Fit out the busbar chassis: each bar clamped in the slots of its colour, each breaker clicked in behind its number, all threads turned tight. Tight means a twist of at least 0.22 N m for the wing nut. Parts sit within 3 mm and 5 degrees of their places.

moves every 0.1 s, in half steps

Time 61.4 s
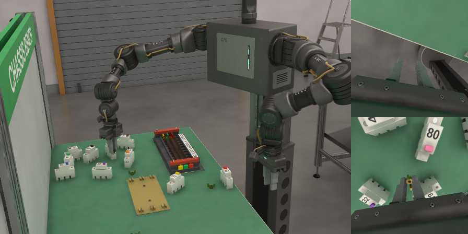C521 R425704694499600499553501585014e442605744 L580690573500600500465500594031e624589546

R602424465502454499500e492452496
R620454456502444499500
R634482452501438497500
R633494450501436497500
R634500452499436498500e508504419
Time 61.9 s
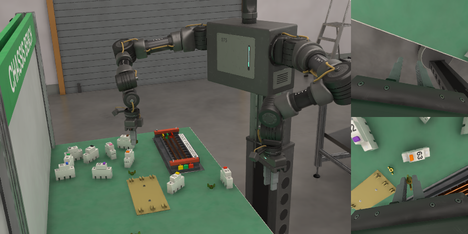C521 R453693683500600500510500599014e441599737 L580690573500600500465500594031e624589546

R635502451500436500500e510488401
R635504451500438500500e520496387
R632510452500440500500e530514386
R619530459499444498500e539536398
R598548466499454498500
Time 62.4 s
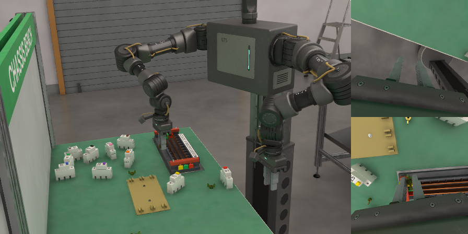C521 R485695671500600500459500591014e447601711 L580690573500600500465500594031e624589546

R560554479500472500500
R530544490500486500500
R508526499
R501510502
hold
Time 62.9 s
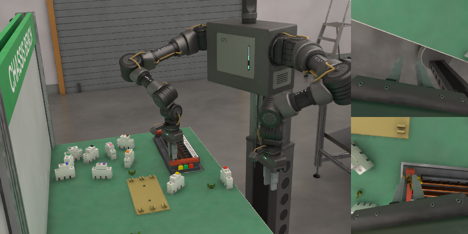C521 R494704669500600500447500585014e451609703 L580690573500600500465500594031e624589546

hold
hold
R500500500
R500502500
R500508500
R500514500
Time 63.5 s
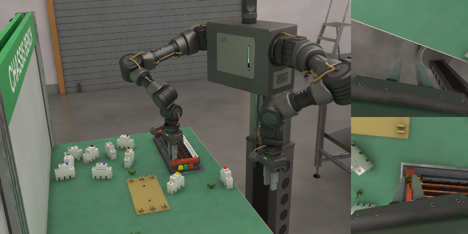C521 R493705669500600500447500585014e451610703 L580690573500600500465500594031e624589546

R500516500
R500516500
hold
R500504500
hold
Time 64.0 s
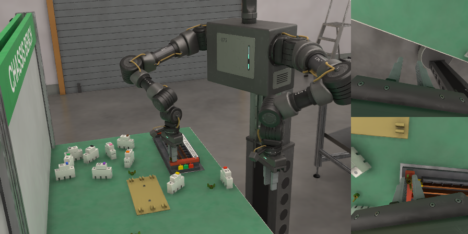C521 R493708669500600500447500585014e452612704 L580690573500600500465500594031e624589546

hold
R500502500500500500524
hold
hold
hold
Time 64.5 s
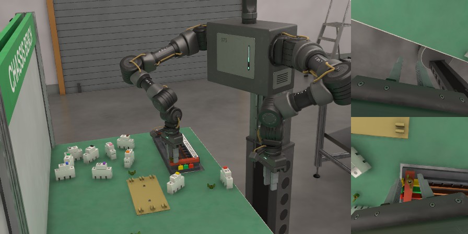C521 R493708669500600500447500585038e452612704 L580690573500600500465500594031e624589546

R493498498500498500500
R477494495500492500500
R463494498500488500500
R456496509500486500500
R461498522500486500500
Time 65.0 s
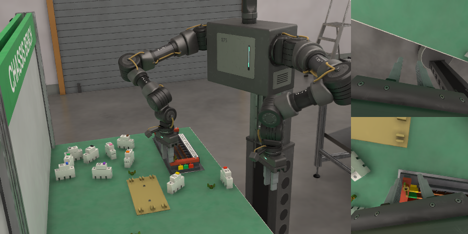C521 R486707669500600500441500580038e450610707 L580690573500600500465500594031e624589546

R474500534500486500500
R496500544500486500500
R526500550500486500500
R545500537500486500500
R550500517500486500500e510506475
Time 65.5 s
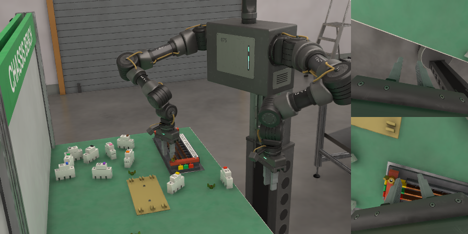C521 R488707678500600500432500574038e448610713 L580690573500600500465500594031e624589546

R542500486500486500500
R530500464500486500500
R509500452501486497500
R480500443499486498500
R456498452500486500500
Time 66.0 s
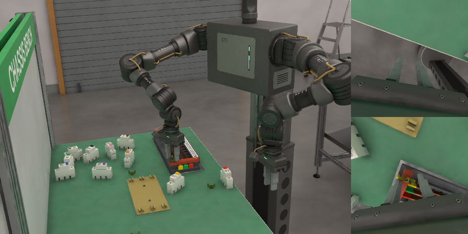C521 R492707669500600500423500564038e451610705 L580690573500600500465500594031e624589546

R447498474498486501500
R453500504500486500500
R464502525500488500500
R483500542500488500500
R509500556500486500500
